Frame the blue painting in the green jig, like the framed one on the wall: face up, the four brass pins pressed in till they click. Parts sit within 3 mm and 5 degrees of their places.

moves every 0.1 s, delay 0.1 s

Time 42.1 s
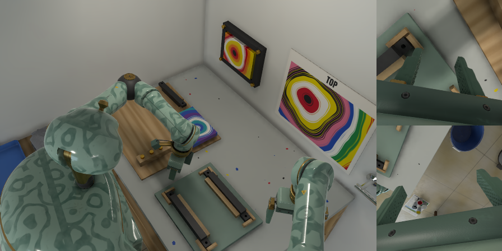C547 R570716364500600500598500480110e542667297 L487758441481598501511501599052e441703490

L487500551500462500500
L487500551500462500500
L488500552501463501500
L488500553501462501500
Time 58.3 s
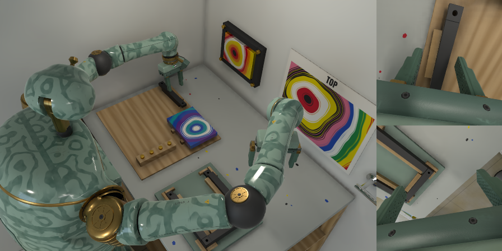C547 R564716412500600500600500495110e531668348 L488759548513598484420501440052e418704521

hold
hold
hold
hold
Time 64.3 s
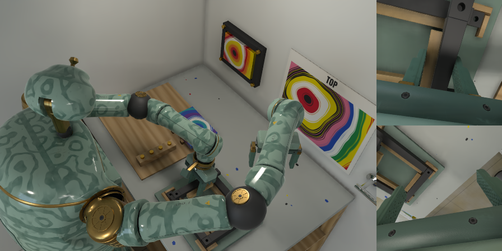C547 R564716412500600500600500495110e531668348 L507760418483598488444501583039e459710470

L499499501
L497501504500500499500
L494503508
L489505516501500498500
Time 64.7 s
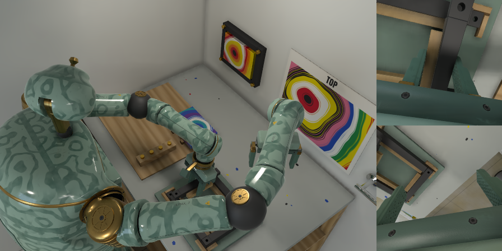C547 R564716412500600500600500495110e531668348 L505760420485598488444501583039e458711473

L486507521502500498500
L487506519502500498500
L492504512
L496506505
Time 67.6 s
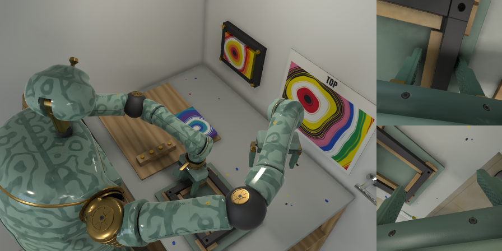C547 R564716412500600500600500495110e531668348 L501769427484598488443501582052e454716480

R498501502500503500460 L499467504500498500500
R494504507500509500460 L499473511500495499500
R489508513500515500465 L498486520501490499478
R484513522500524499500 L496495532501485499500
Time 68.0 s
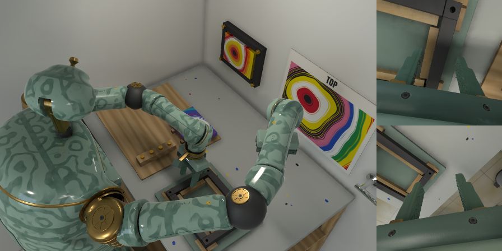C547 R562717414500600500599500486030e531669350 L500758430486598488439501579052e453709486

R481517528500531499500 L494498541502481499500
R479519531500535500500 L494499546502478498500
R477520531500536500500 L494499548502477498500
R477520531500537499500 L494499548502477499500e475499529
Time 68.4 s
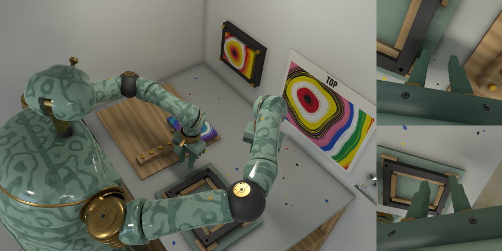C547 R555725426500600500583500444030e532674359 L499758447492599487419501558030e444708500

R477520532500538499500 L494498549503477499500
R477520532500538500500 L493499549503478499500
R477520532500538500500 L494498548503477500500
R477520532500538500500 L494499549503477500500
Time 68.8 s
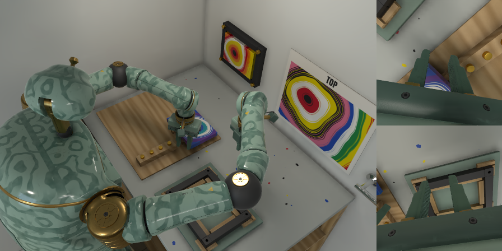C547 R545734440500600499541499409030e532681371 L496757469498599489404501528030e433706511

R477520532500538499500 L494498549504477500500
R477520532500538499500 L493498550504477500500
R477519532500538499500 L493498549503477500500
R477519532500537500500 L493499548503477501500
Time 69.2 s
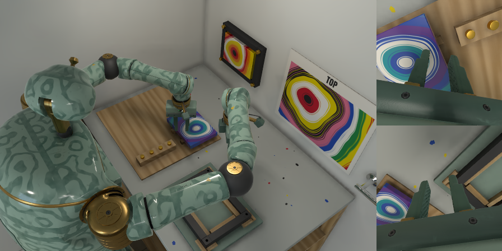C547 R536742454500600499486499401030e528688384 L494757490501600493400500494030e424703518

R477520532501537500500 L493499549503477501500
R478520531501537499500 L493498548503478501500
R479519529500535499500 L493498546503479501500
R481515525500529500500 L494498538503482501500
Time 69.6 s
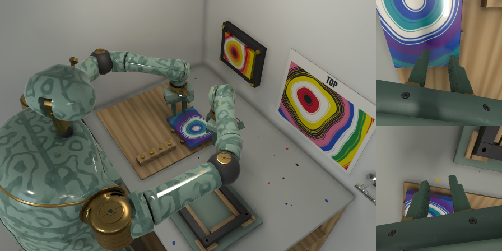C547 R526751468500600500437499422030e521696397 L491756510501600497408499461030e419701521

R486512519500523500500 L495499529502486501500
R491507512500514500500 L497499518502491500500
R496503506501507500500 L499499509501496500500
hold
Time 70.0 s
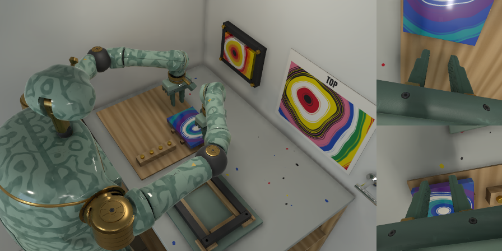C547 R521756475499600499418499443030e516699403 L490756522500600499416500445030e417700521

L500499500
hold
hold
R498504501500500499518 L499503498500500500518
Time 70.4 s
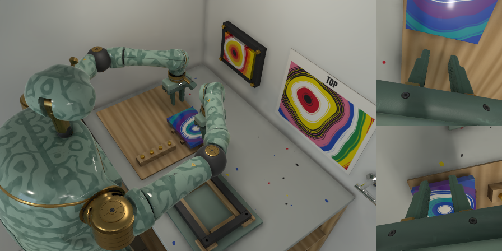C547 R521756475499600500417499444030e516699403 L490756522500600499417500445030e417700521

R498509502 L500509497
R497516504 L500517497501500500500
R496520506 L501522496
R495520506 L501521495
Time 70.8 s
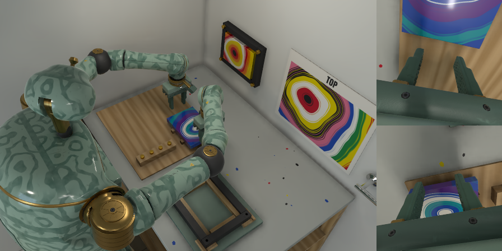C547 R520762477500600500417500444048e514703405 L490763521500600500417500445048e418704521

R497516504 L502516496
R497509503 L502509496
R498504503 L502504496
R497500503 L502500496
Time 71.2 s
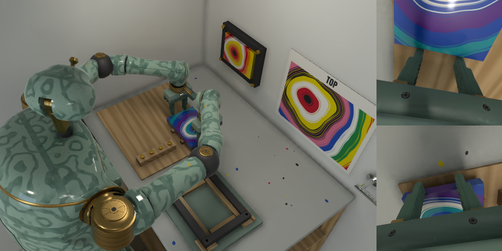C547 R519767479500600500417500445048e511705407 L491768520500600500417500445048e419706520

R496500504 L502499496
hold
L503499495
hold
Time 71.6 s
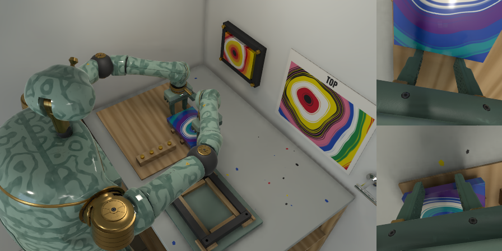C547 R519767479501600499416500445048e511705408 L491768520499600501417500444048e419706520

hold
R496495503 L503495495
R496489503 L503489495
R496478502 L502478494
R496471500 L502471492
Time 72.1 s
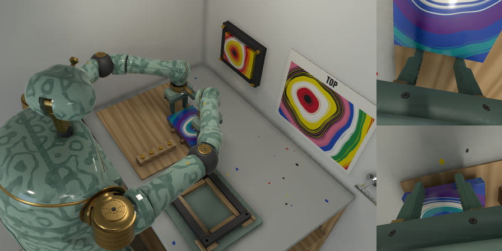C547 R519763479501600499416500445048e511703408 L491764520499600501417500444048e419704520

R497475493 L504475485
R499485483 L505485476
R501493470 L508493462
R503496459 L509496451
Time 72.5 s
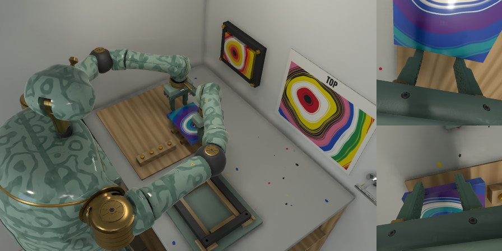C547 R521757469501600499416501445048e519699399 L493757510499600502417500444048e421700520

R503497452 L509498444498500498500
R503497450e525505452 L509498442
R503498450 L509498442
R504498450 L510498441
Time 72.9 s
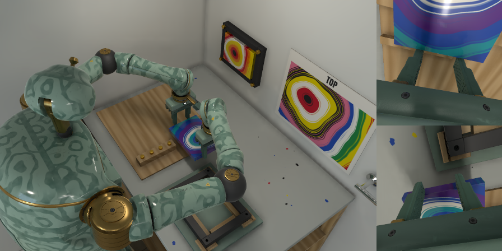C547 R523756450501600500417501445048e530700378 L495757491500600502417501444048e428699516

R504498449500499501500 L510498441
R503498450 L509499442
R503498450 L509499442
R503498450 L509498441
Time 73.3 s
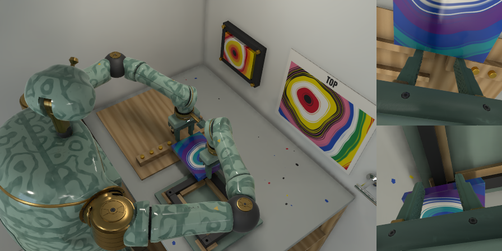C547 R526756428502600499417501445049e534700357 L498757469499600501417500444048e438698508

R504498450 L510498442
R504498450500498502500 L510498442498500498500
R503499450 L509498442
R502499451 L509498443
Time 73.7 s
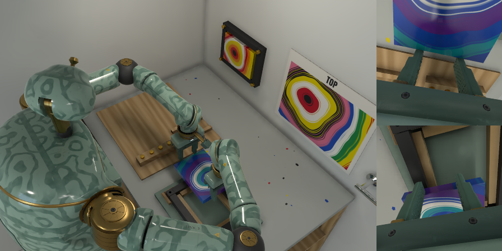C547 R529756406501600498417500444049e533699335 L501757446499600501417500443048e449697496

R502498455 L508498447
R501498463 L507497455
R499499477 L505498469
R498499489 L504498481
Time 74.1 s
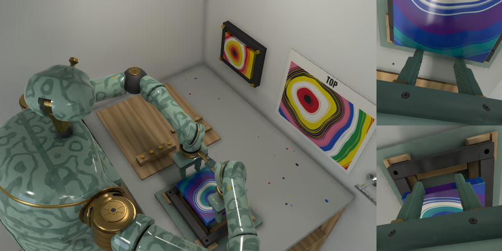C547 R531756390501600498417500445049e527698318 L503757430499600501417500444048e456696484

L503498490
hold
hold
R495503503 L502502495498499499500
R496508504 L502506495
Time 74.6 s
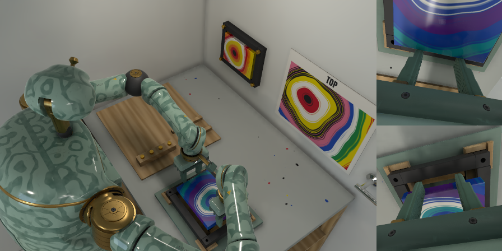C547 R532757388501600498417500445049e526698317 L503758428499600501418500443048e457696483

R496514505501498501500 L502511496
R496517505 L502514496498499498500
R495515504 L501513496
R495510504502498501500 L501509495
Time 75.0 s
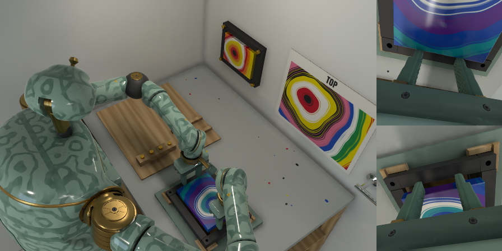C547 R532763389501600497417500444049e527700318 L503764429499600501418500443048e456700483

R495507503 L502505495
R496505504 L502503495
L502501496
hold
